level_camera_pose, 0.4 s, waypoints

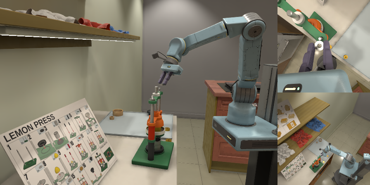R 108 173 1016, -46 82 -35, -60 1 80, 21. Base. Camera 495, 0 22 98, 100 -1 0
R527543504454582465440501580021 B500500500

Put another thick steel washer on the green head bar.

R525544503454582465440500580015
